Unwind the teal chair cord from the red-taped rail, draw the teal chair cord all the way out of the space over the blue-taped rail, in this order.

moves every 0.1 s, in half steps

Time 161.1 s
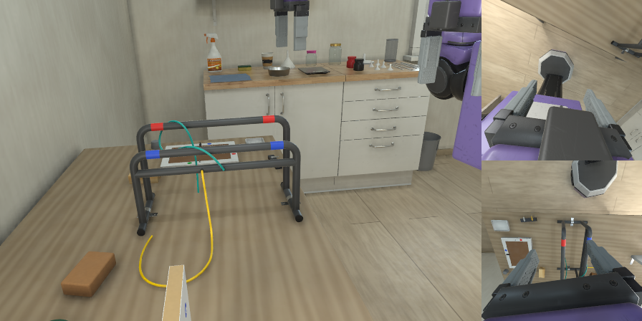C522 R530521482500600500530500405094e604466442 L581529391500600500470500595094e608487313

hold
B505500504
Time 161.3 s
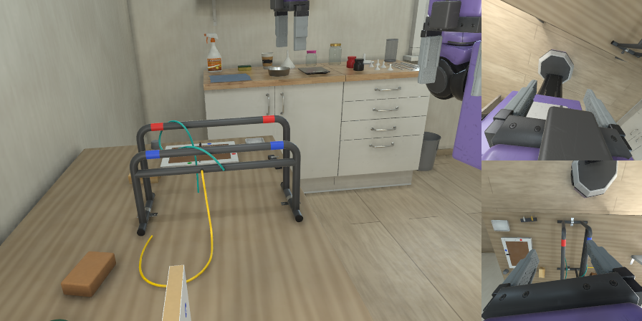C522 R530521482500600500530500405094e604466442 L581529391500600500470500595094e608487313

B518500513
B534501524
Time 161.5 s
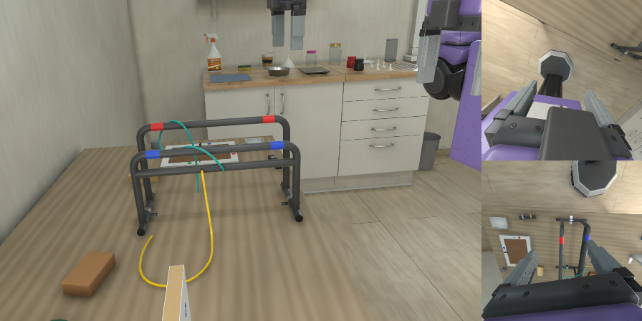C522 R525520478499600500532500405094e601466441 L579529389499600500468500595094e607487311

B544501531
R484506489 B543501530
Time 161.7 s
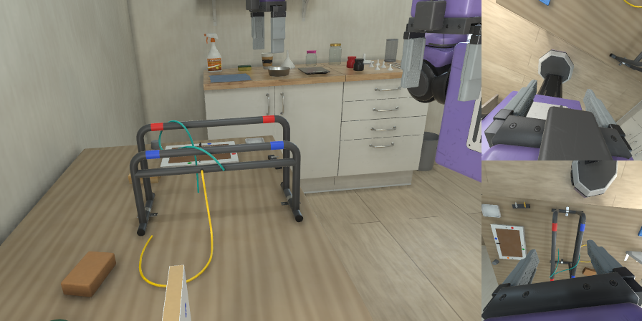C522 R511521468500600500536500407094e591466436 L568529382500600500463500593094e602486307

L494502494 B532501522
R509496504 B516500511
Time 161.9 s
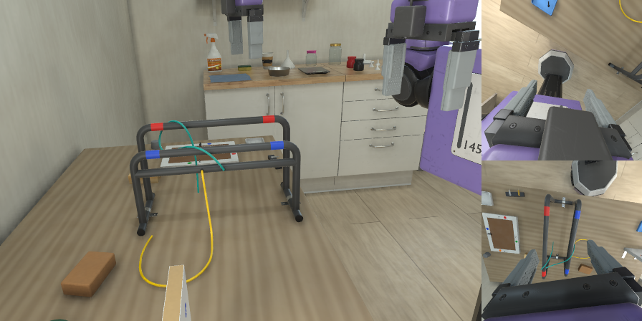C522 R501522460501600501539500408094e582466431 L561530376501600500460500592094e599487302

L520494509
hold
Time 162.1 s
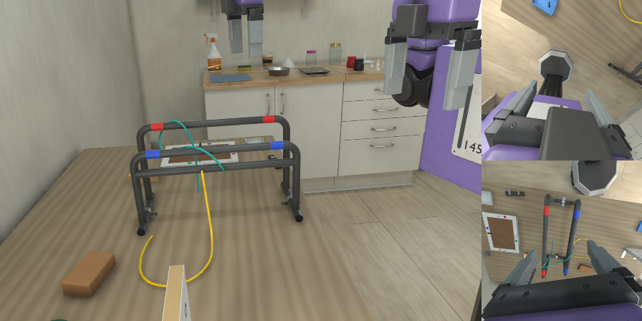C522 R503521462500600500539500408094e581466430 L563529377500600500461500592094e598487302

hold
hold
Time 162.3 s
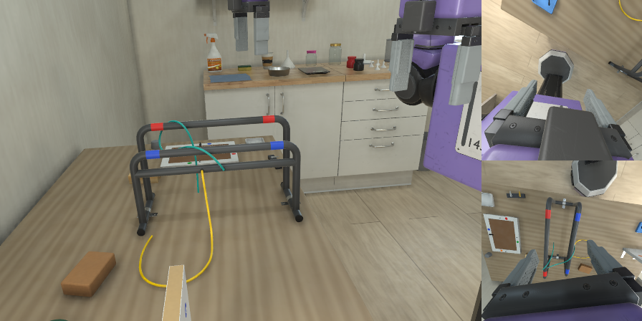C522 R505520463499600500539500408094e581466430 L565529378499600500461500592094e598486302

hold
hold
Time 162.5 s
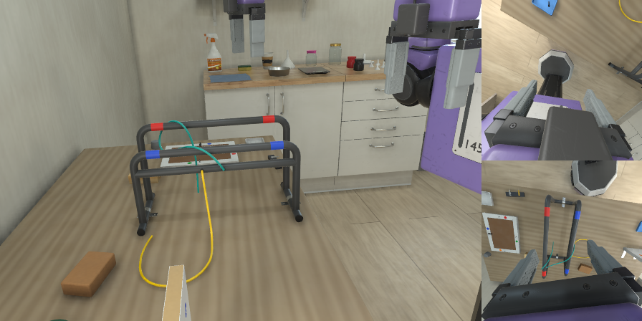C522 R503521462500600500539500408094e581466430 L563529377500600500461500592094e598487302

hold
hold
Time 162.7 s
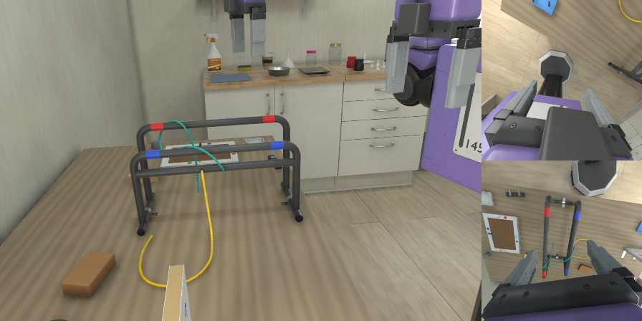C522 R504521462500600500539500408094e581466430 L564529377500600500461500592094e598487302

hold
hold
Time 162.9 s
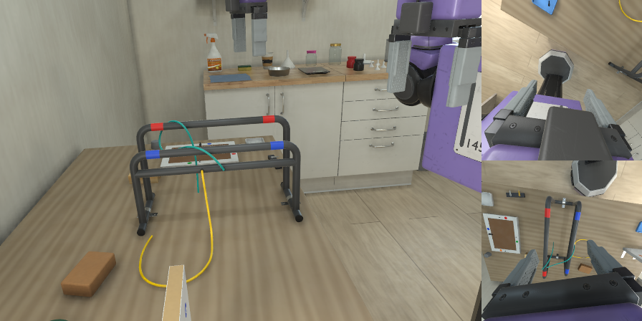C522 R504521463500600500539500408094e581466430 L564529378499600500461500592094e598487302

hold
hold
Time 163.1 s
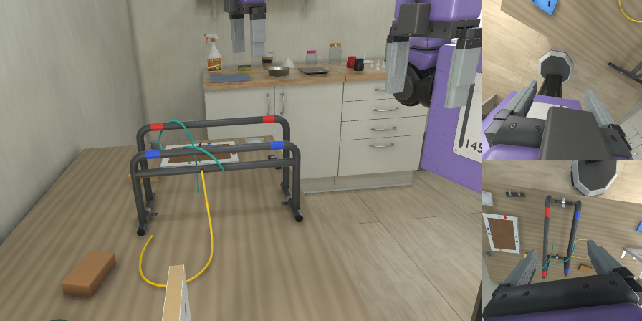C522 R503521462500600500539500408094e581466430 L563529377500600500461500592094e598487302

R484508501500484500460
R464518499500468500460
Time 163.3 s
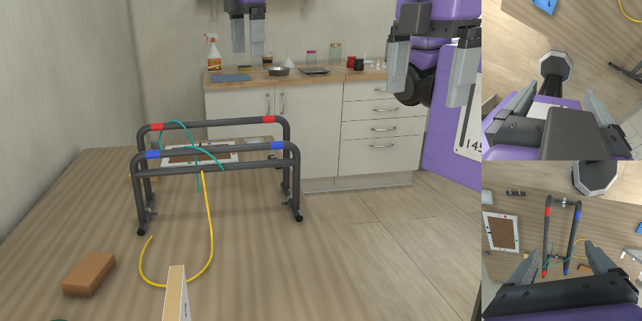C522 R503521462500600500543500410070e581466431 L564529377500600500461500592094e598487302

R447528495500454500460
R440530495500450500479
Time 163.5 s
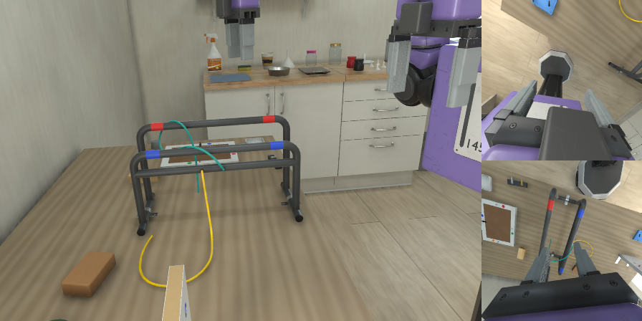C522 R498524462500600500555500416034e578466433 L564529377500600500461500592094e598487302

R440530495500450500500
R443528496501450502500
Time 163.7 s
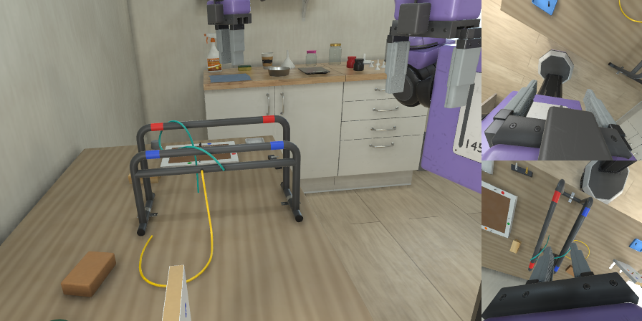C522 R493526461501600500566500425034e574466436 L563529377500600500461500592094e598487302

R446528496499450503500
R446530496499450503500
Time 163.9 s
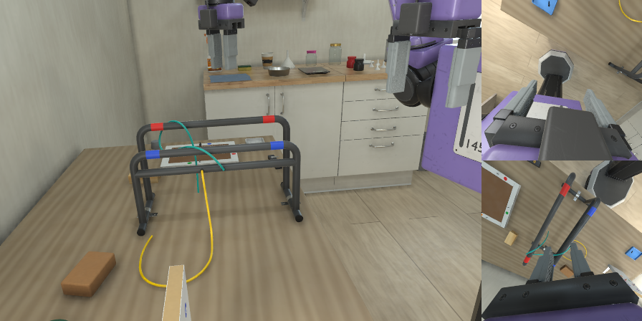C522 R488529461500600500577500436034e570467439 L564529377500600500461500592094e598487302

R443532496498450501500
R443534496500450500500
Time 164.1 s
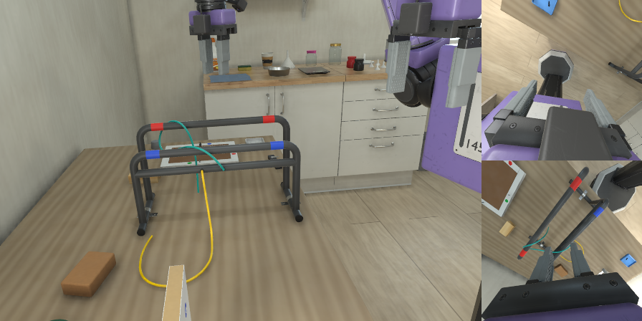C522 R484531461500600500585500447034e566468442 L564529377500600500461500592094e598487302

R444532498500450500500e452522544
R446532496501450502500e456524554
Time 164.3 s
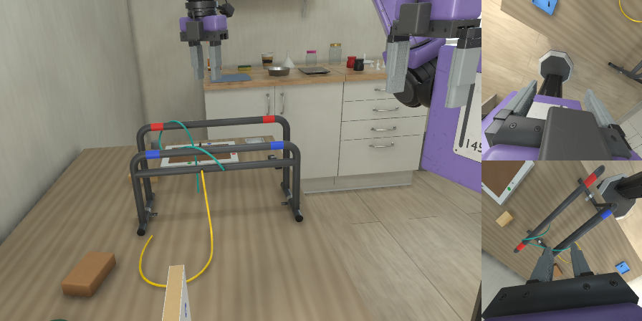C522 R479534460501600500592499460034e562470445 L563529377500600500461500592094e598487302

R446532496501450502500e455528557
R446534496499452503500
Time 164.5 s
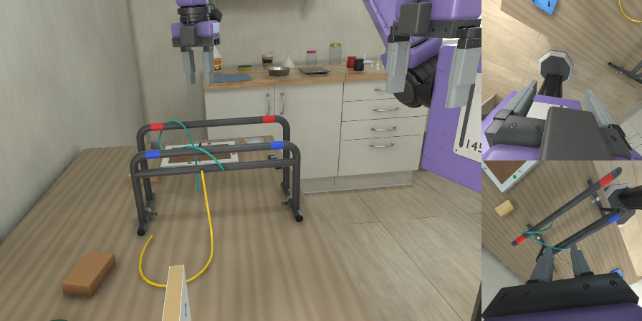C522 R474537460500600500597500474034e558473450 L564529377500600500461500592094e598487302

R446536496498452501500
R447538495498450501500e452538528
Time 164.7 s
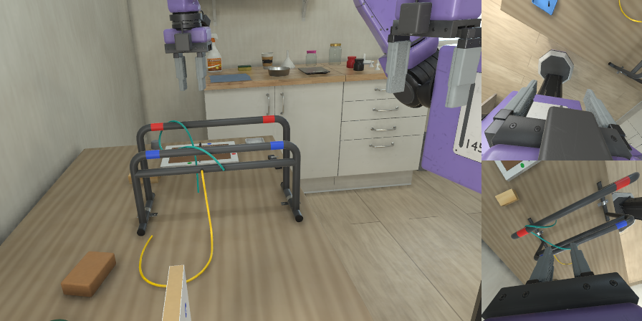C522 R470540460500600500599500488034e554475453 L564529377500600500461500592094e598487302

R447538495500450500500e451540531
R449538494501450502500e452542525
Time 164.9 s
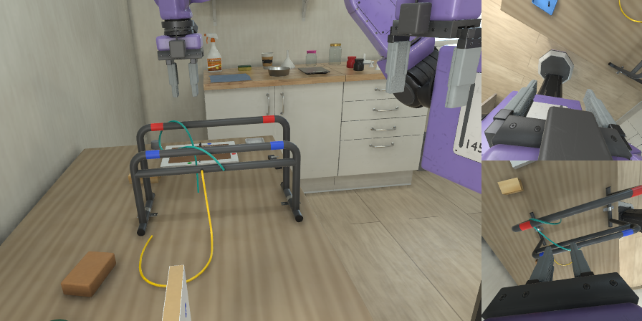C522 R466543459501600500600499503034e550479455 L563529377500600500461500592094e598487302

R450538496501450502500e453544516
R451542498499450503500e455546507
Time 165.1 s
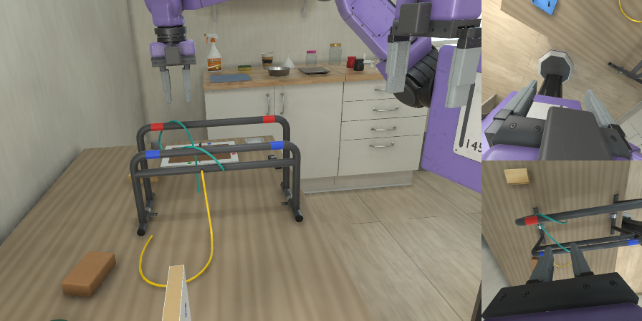C522 R461546459501600500599499517034e546483457 L563529377500600500461500592094e598487302

R453544497498450501500e456546504
R456546497498450501500e456548502
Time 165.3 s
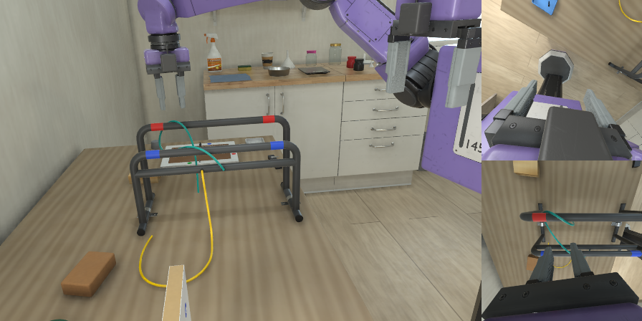C522 R458549459500600500596500528034e542487457 L563529377500600500461500592094e598487302

R457548496500450500500
R463548497501454502500
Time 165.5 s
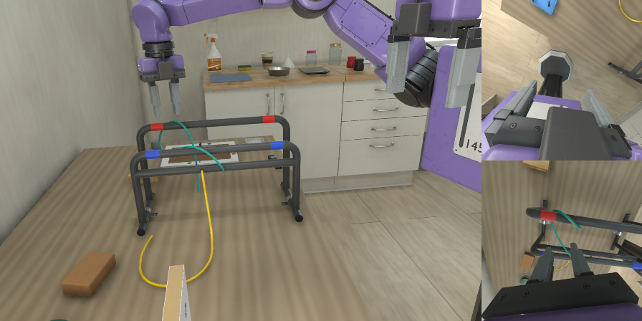C522 R454554459501600500589499545034e538491457 L563529377500600500461500592094e598487302

R474536500501468502500
hold
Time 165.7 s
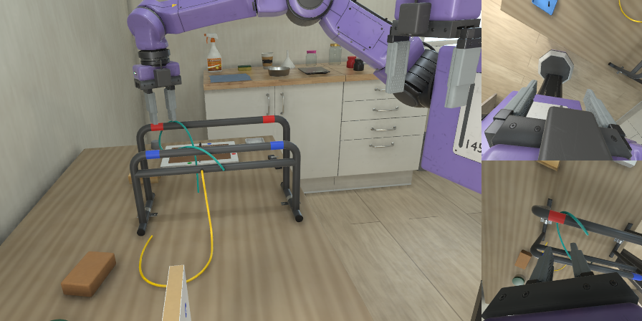C522 R452557459501600500585499553034e536494457 L563529377500600500461500592094e598487302

hold
hold
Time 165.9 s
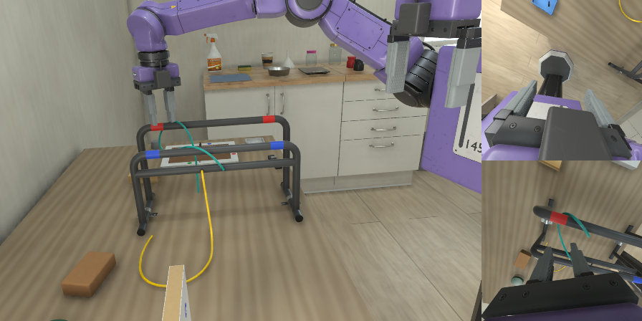C522 R451558459500600500584500554034e535495457 L563529377500600500461500592094e598487302

hold
hold
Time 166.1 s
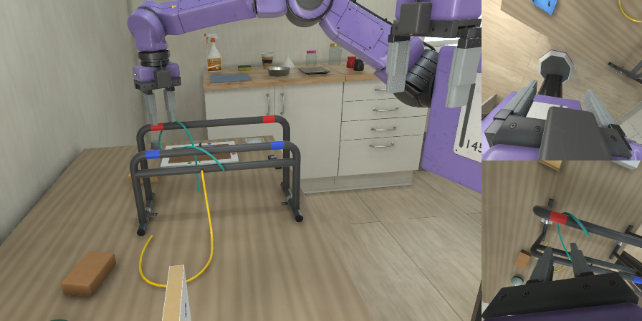C522 R452558459500600500584500554034e535495457 L564529377500600500461500592094e598487302

R496530498
R495560496500498500500
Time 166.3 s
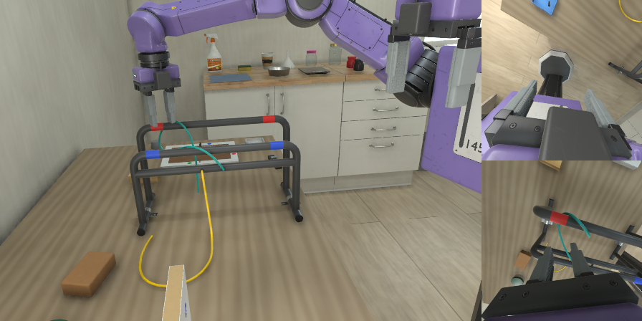C522 R451560459500600500584500554034e535495457 L564529377500600500461500592094e598487302

R496592498
R494600499
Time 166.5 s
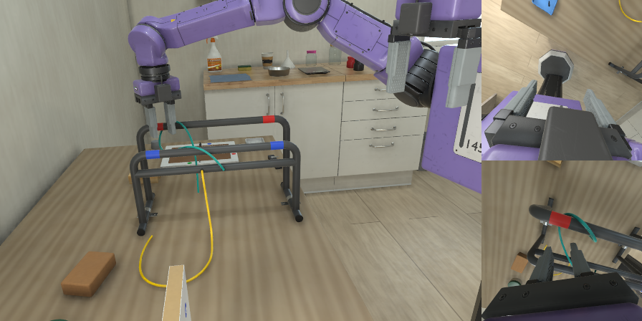C522 R451567458500600500584500555034e534497458 L564529377500600500461500592094e598487302

R497594499
R500574500
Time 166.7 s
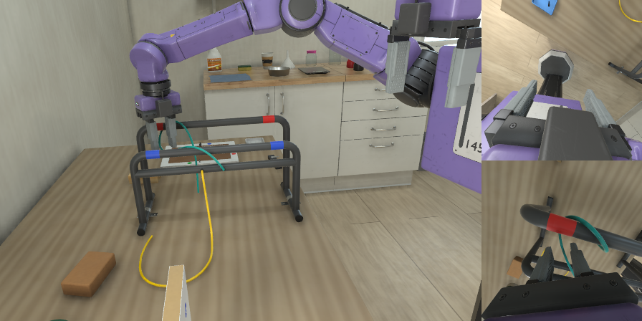C522 R450576458500600500584499555034e532500458 L563529377500600500461500592094e598487302

R502546499
hold
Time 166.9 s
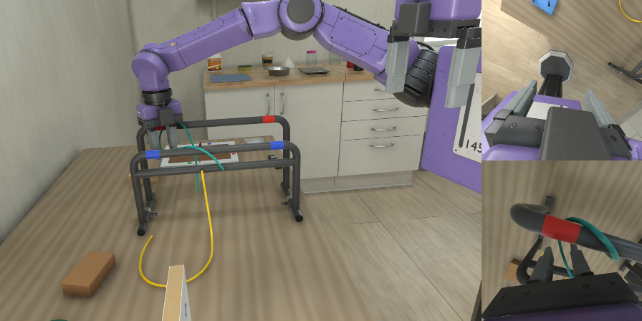C522 R451579458500600500584500555034e531501459 L563529377500600500461500592094e598487302

R500506500
R500500500498500501466
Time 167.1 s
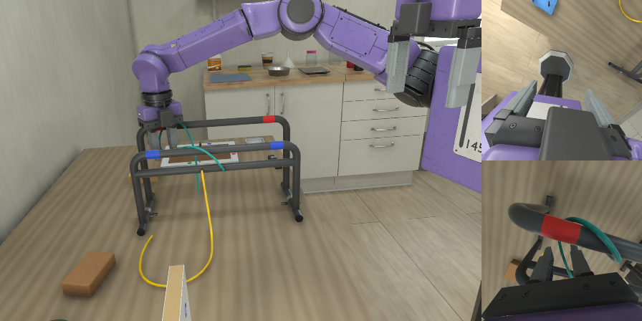C522 R451580458500600500584500555034e531502459 L564529377500600500461500592094e598487302

R500500500
hold
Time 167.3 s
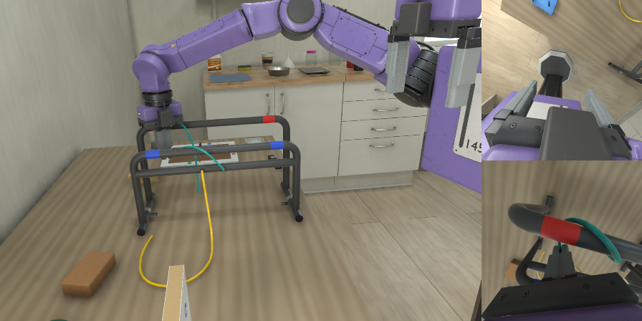C522 R451580458500600499584500555004e531502459 L563529377500600500461500592094e598487302

hold
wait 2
R504472495502488499500
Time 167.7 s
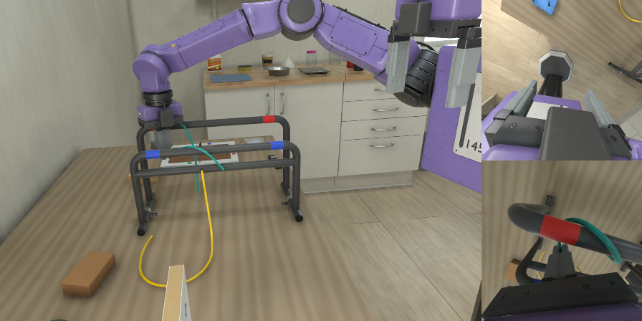C522 R451580458500600499584501555004e532502460 L563529377500600500461500592094e598487302

R507444489502474499500
R516426476502462499500
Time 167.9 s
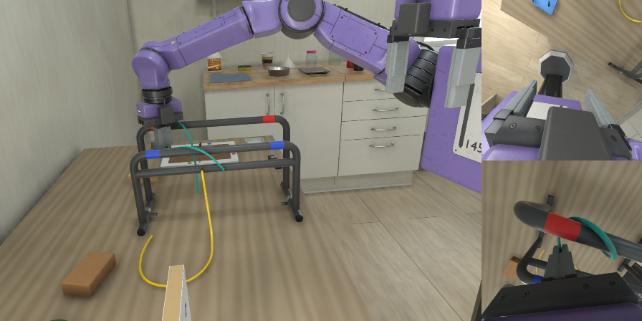C522 R451576458500600500581500559004e532500459 L563529378500600500461500592094e598487302

R524428463500456500500
R535444447500454500500
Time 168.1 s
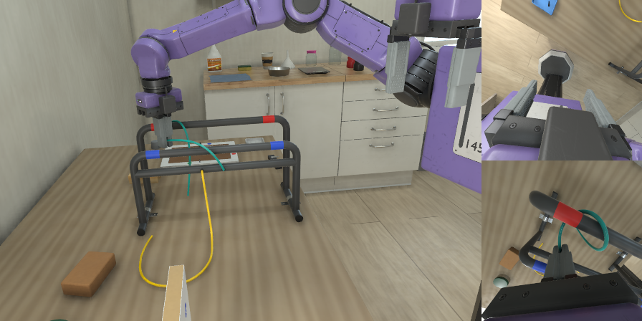C522 R452570455500600500573500569004e534497459 L563529377500600500461500592094e598487302

R543464433500454500500
R550482421502454499500
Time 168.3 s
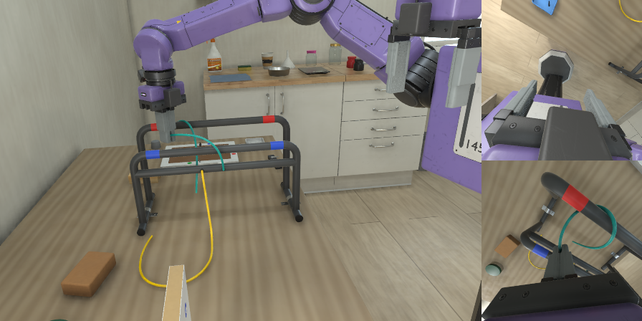C522 R456566450500600500563500578004e537493459 L564529377500600500461500592094e598487302

R554494416502452499500
R555498415499452498500e527464487
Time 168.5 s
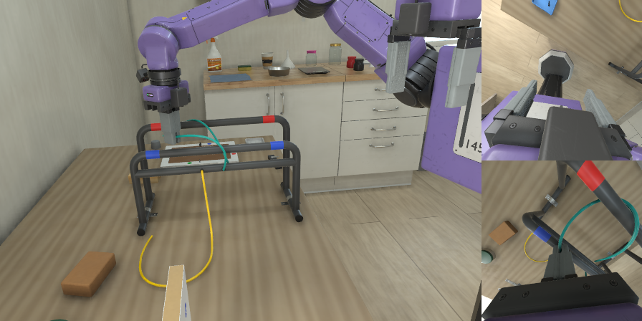C522 R460566443500600501552500585004e540489459 L563529377500600500461500592094e598487302

R555500418499452498500
R552500422499454498500
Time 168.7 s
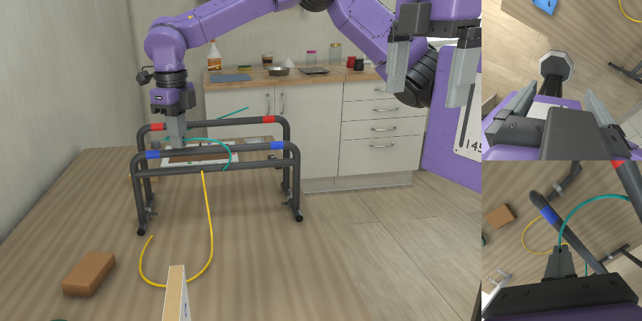C522 R465566436500600500539500592004e542486457 L563529377500600500461500592094e598487302

R549502428500456500500
R534502450500468500500
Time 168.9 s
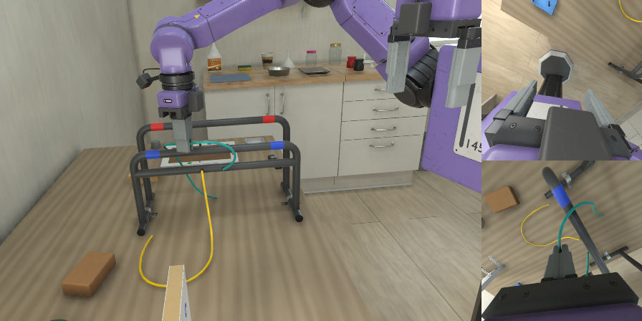C522 R469566430500600501527499596004e544484457 L564529377500600500461500592094e598487302

hold
R506500491
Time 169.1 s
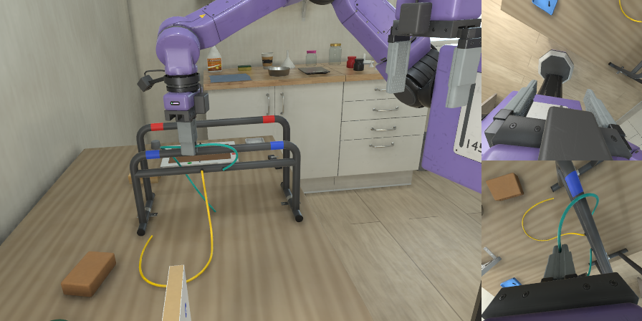C522 R471566427500600501520499598004e545483456 L564529377500600500461500592094e598487302

hold
hold
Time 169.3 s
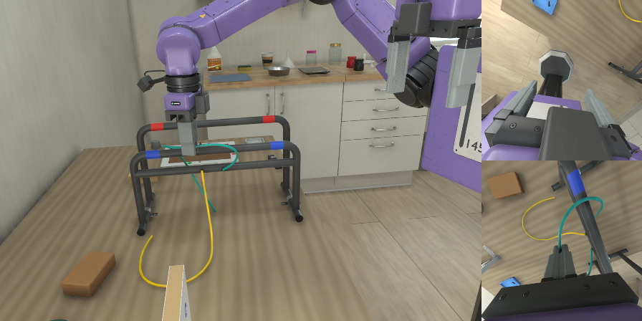C522 R471566427500600501519500598004e545483456 L563529377500600500461500592094e598487302

hold
hold
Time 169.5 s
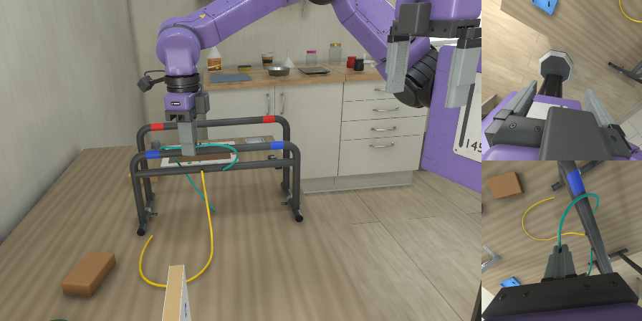C522 R471566427500600500520500598004e545483456 L563529377500600500461500592094e598487302

R518500479500484500500
R534502457500468500500
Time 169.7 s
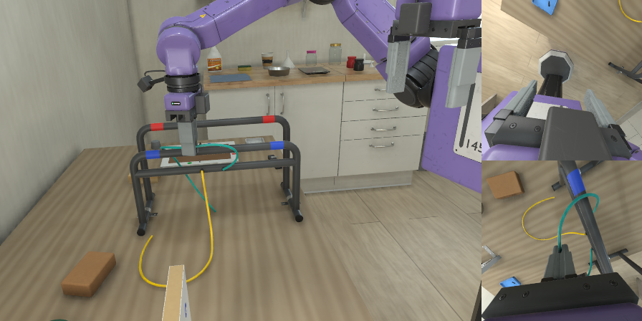C522 R472566426500600500518500598004e545483456 L563529377500600500461500592094e598487302

R548504441500454500500
R552502436499450498500
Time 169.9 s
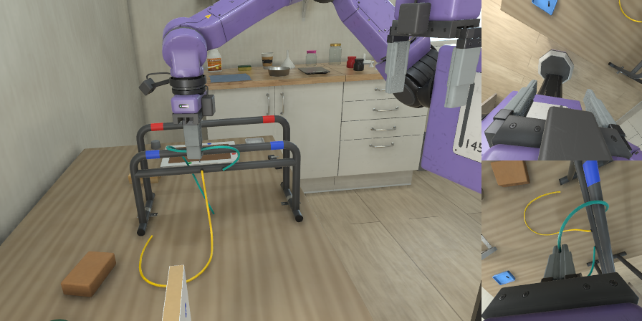C522 R475566422500600501506499600004e546482456 L563529378500600500461500592094e598487302

R551502439499450498500e515486493
R549502443499450498500
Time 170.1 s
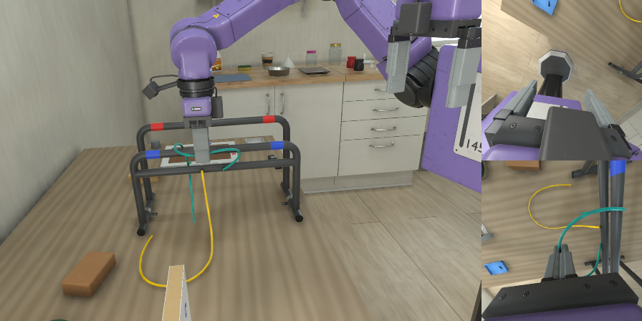C522 R480566416500600501491500600004e547481456 L564529377500600500461500592094e598487302

R545502448497450499500
R544502453498450501500
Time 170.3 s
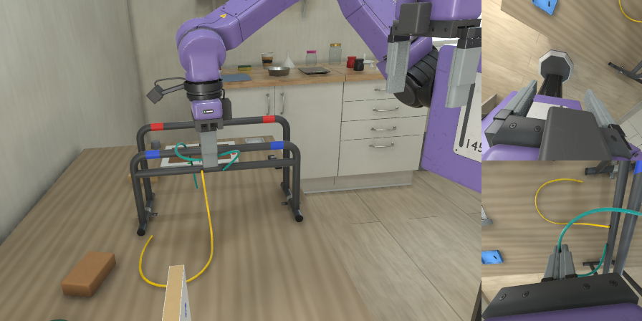C522 R484567412500600500477500597004e548480455 L563529377500600500461500592094e598487302

R541502460498450501500
R538504467500450500500
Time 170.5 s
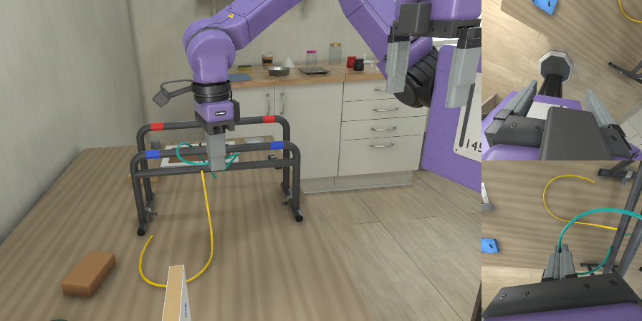C522 R487567408500600500463500593004e549480456 L563529377500600500461500592094e598487302

R533506474500450500500
R530508476499450498500
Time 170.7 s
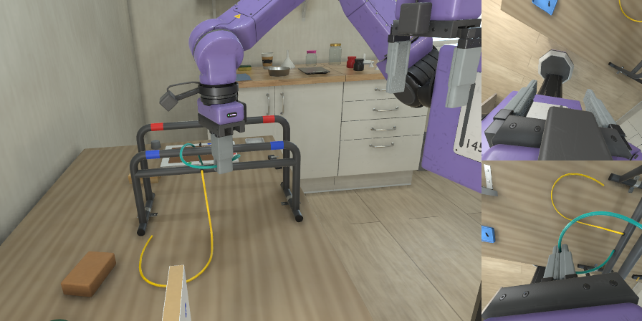C522 R490567406500600500450500587004e549480456 L564529377500600500461500592094e598487302

R527514483499450498500e498502504
R525520484499450498500
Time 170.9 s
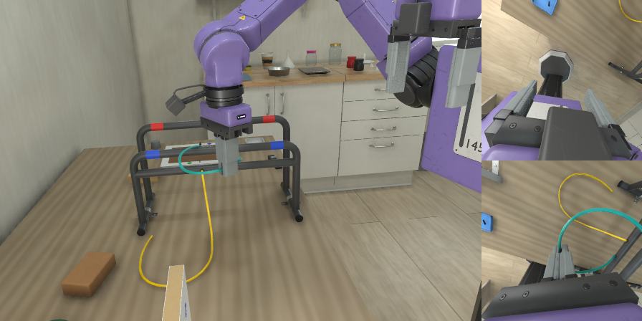C522 R492568404500600500438500578004e549480457 L563529377500600500461500592094e598487302

R525530487500450500500
R523540488500450500500
